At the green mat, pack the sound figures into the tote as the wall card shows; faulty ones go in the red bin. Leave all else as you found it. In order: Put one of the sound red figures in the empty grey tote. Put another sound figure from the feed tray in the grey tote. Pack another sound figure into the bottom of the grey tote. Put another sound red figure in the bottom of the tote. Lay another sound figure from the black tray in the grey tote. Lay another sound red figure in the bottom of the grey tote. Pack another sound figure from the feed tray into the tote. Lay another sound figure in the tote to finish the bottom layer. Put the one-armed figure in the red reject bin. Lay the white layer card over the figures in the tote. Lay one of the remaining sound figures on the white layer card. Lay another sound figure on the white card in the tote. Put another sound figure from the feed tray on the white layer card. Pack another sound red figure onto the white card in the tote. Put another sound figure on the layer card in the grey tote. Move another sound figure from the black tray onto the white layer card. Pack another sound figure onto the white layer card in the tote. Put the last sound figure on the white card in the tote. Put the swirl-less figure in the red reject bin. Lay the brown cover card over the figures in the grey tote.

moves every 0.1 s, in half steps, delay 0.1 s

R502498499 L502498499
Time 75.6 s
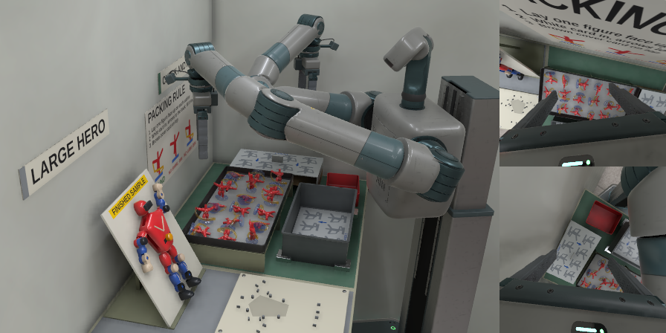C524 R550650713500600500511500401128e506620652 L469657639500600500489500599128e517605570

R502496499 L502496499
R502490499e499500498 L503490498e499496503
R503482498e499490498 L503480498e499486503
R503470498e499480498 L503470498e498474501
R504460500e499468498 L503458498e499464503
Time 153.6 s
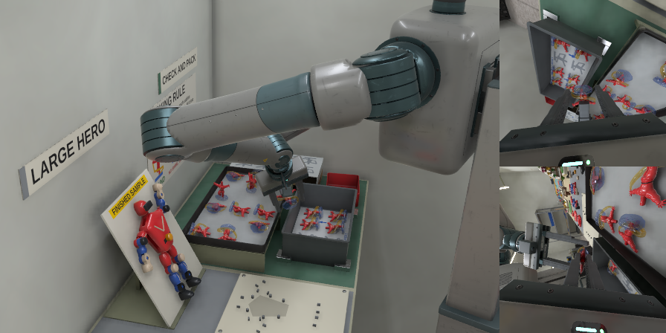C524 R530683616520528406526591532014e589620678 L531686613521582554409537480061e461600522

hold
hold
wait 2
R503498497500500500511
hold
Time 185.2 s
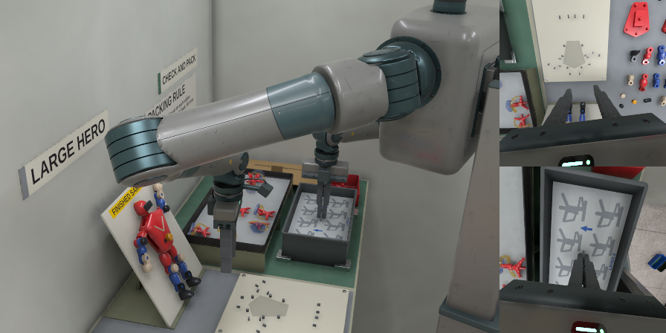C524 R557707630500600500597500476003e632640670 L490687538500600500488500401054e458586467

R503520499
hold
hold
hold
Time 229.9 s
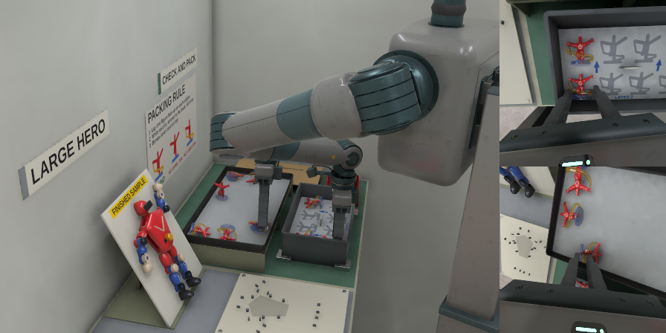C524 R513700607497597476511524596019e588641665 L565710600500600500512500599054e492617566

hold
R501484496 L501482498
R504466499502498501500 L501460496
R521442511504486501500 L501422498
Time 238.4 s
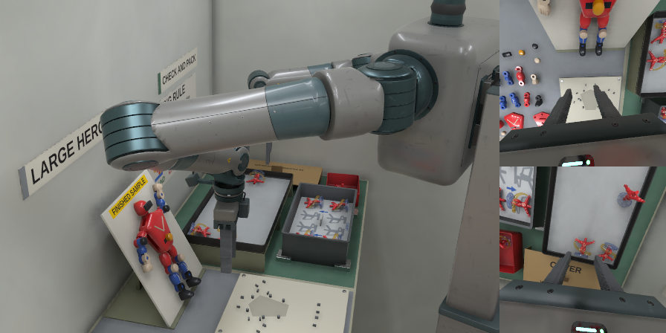C524 R510690692500600500401500515057e595610688 L490687538500600500512500599054e456581471

R503546499
R503558499
R503558499
R503552499
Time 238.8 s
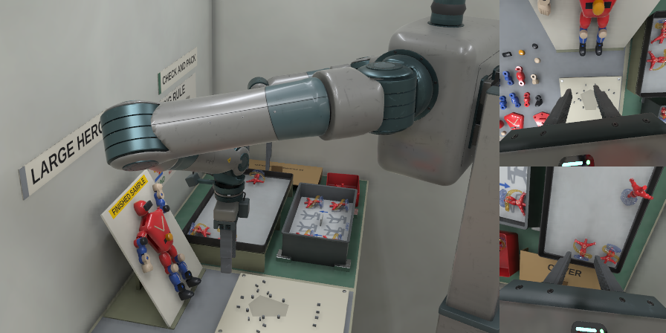C524 R510697692500600500401500515057e594612687 L491687538500600500512500599054e456581471

R503540499
R503526499
R503514499
hold
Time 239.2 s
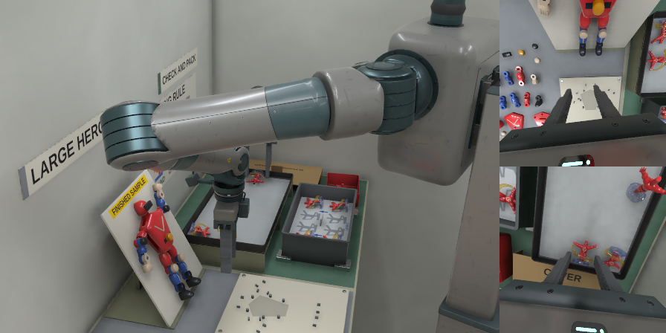C524 R510703692500600500401500515057e593615685 L490687538500600500512500599054e456581471

hold
hold
R503498499500500500487
hold
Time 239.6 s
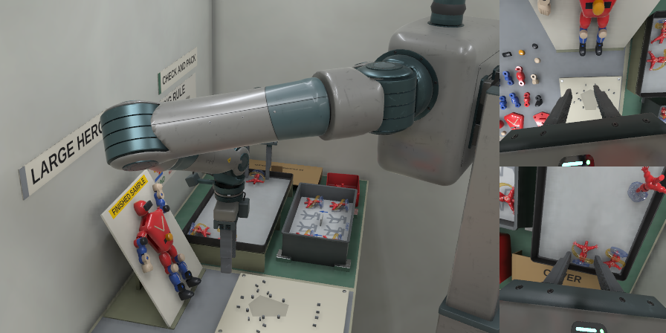C524 R510704692500600500401500515057e593616685 L491687538500600500512500599054e456581471

hold
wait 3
R503482499
R506462496499504502500
R520438477499522502500
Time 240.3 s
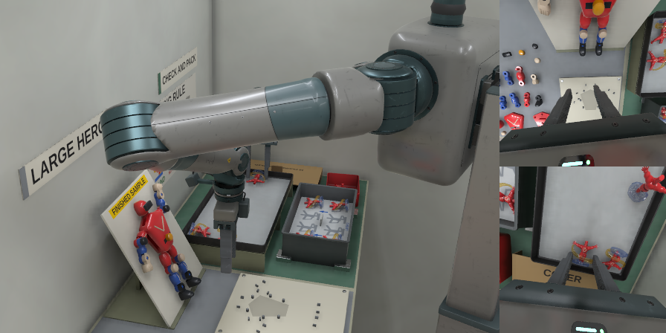C524 R511704692500600500401500515048e593616685 L490687538500600500512500599054e456581471

R539424454500544500500
R563430424500570500500
R583444403500588500500
R598468385498602499500
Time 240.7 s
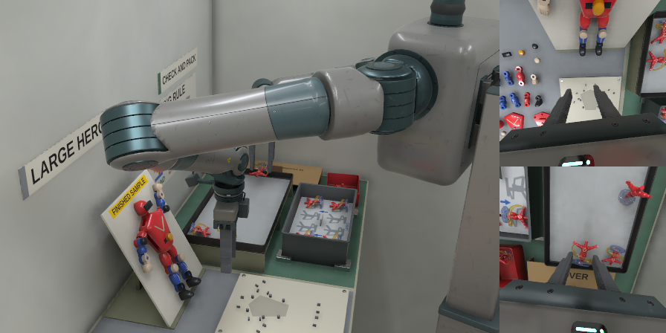C524 R515694687500600501405499532048e599613688 L490687538500600500512500599054e456581471

R605486375498610499500
R609500372498614499500
R609510370498614499500
R609518372498614499500
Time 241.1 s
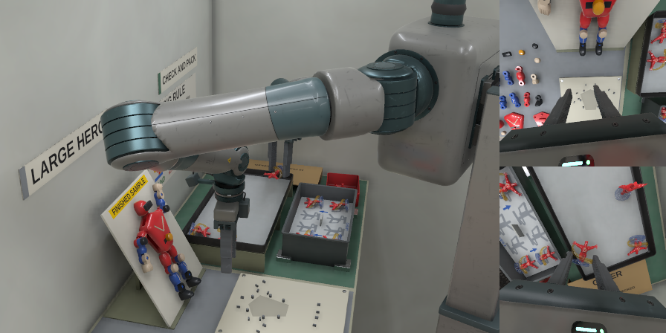C524 R529691669499600501435499576048e612616690 L491687538500600500512500599054e456581471

R606522373498612499500
R598524385498598499500
R584522400498580499500
R564518422498554499500
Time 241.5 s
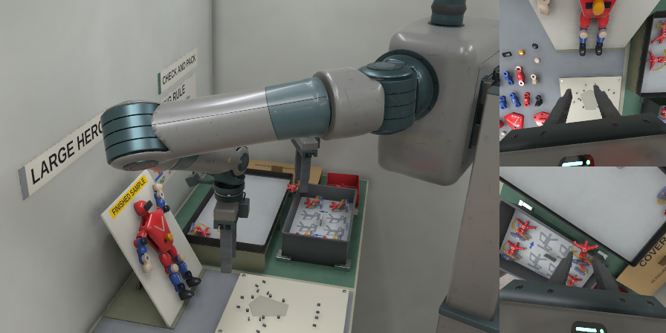C524 R545694651500600501488499599048e622625687 L491687538500600500512500599054e456581471

R546514446498532499500
R526508467
R514504484500506500500
hold
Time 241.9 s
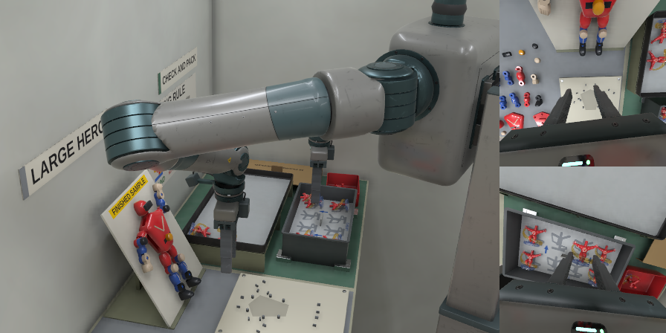C524 R553696641500600500512500599048e627630684 L491687538500600500512500599054e456581471

hold
hold
R503510499
R501524498
R501542498
